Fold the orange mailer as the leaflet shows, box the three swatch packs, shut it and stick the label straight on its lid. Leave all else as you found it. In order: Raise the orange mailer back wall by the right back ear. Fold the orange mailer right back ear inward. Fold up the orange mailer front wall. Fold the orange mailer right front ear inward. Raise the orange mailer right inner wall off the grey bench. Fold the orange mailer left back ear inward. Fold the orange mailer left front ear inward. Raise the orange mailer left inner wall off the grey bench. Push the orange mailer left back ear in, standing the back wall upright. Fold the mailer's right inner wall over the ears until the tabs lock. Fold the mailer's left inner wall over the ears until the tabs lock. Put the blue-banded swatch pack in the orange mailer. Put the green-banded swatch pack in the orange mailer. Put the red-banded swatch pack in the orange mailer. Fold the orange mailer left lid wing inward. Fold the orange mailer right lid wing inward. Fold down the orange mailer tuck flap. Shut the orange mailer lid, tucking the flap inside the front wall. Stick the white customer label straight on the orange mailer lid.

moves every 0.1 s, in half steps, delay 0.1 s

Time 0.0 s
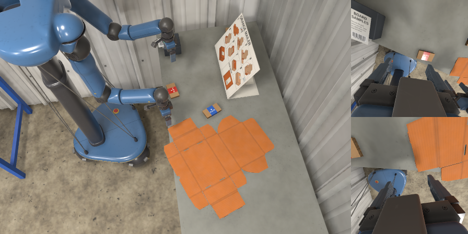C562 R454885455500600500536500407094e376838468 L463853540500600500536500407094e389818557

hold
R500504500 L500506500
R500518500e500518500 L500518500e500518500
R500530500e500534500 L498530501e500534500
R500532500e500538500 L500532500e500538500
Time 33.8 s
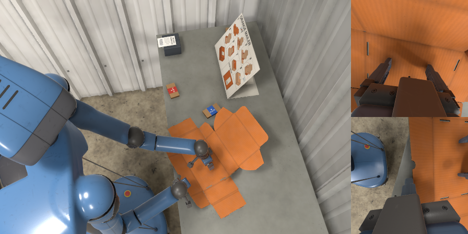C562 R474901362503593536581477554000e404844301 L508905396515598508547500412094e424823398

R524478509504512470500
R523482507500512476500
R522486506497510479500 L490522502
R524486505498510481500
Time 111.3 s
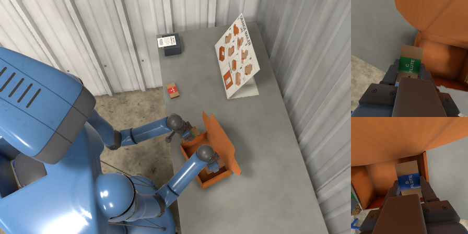C562 R515879380519598509543500410054e446842323 L488879421526595514546501411053e396843405

L548498455
L531500471498502501500
R498498501 L514500487
hold
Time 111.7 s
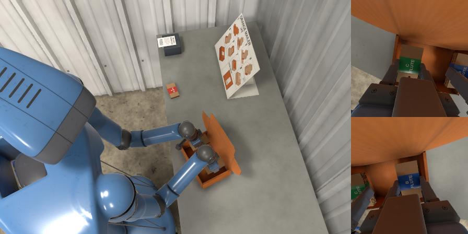C562 R515879380519598509543500410054e446842323 L499879411525596513544501410053e407840403

hold
hold
hold
hold
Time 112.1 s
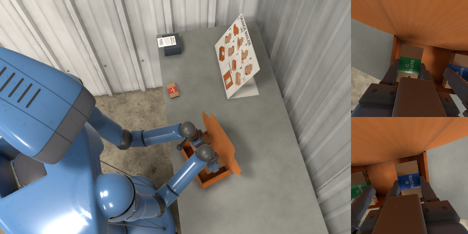C562 R515879380519598509543500410054e446842323 L500879411525596512544500410053e407840403

hold
L499500503
hold
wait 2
R500522500 L499520498
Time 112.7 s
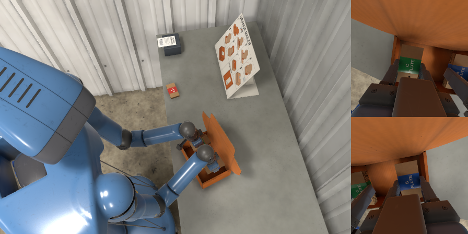C562 R515879380519598509543500410054e446842323 L500879411525596512544500410053e407840403

R500546500 L499544498
R500570500 L500568500
R500584500 L500582500
R500574500 L499574498
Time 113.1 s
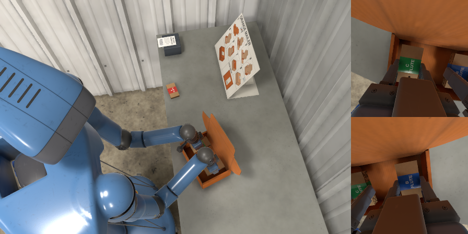C562 R515888380518598509543500410054e445842322 L500888411525596512544500410053e406840403

R500552500499500498500 L499554498
R499536498 L500536500
R497526499500500500506 L500526500500500500506
L500512500
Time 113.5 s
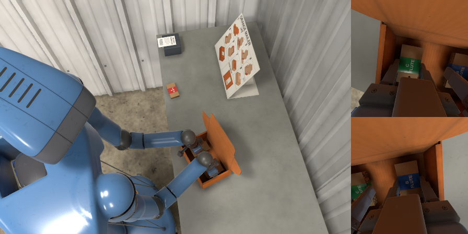C562 R515901380519598509543500410054e444842321 L499901411525596512544500410053e405840403

R500502500
hold
L500500500
hold
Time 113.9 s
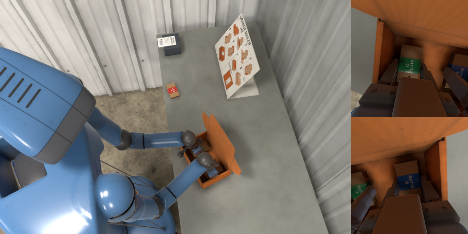C562 R515903380519598509543500410060e444842321 L500903411525596512544500410059e405840403

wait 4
R499498503
hold
hold
R500500500
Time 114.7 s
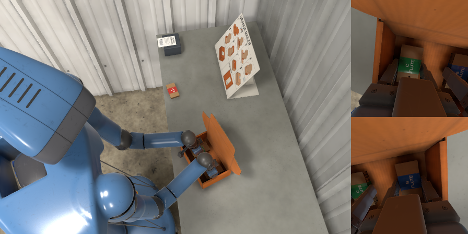C562 R515903380519598509543500410060e444842322 L500903411525596512544500410059e405840403

hold
R500496500 L500496500
R500480500 L500480500
R498458501501498497500 L499458498
R497432503502498495500 L500432496499500498500
R496414502504500494500 L501414497
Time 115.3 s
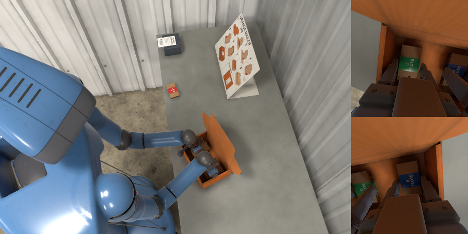C562 R515900380519598509543500410060e444842321 L500900411525596512544500410059e405840403

R496408491505500491500 L496410511500494500500
R493416475505498491500 L490422531498486501503
R487444445504498489500 L478458560498474501500
R482472419505496487500 L469494584498466501505
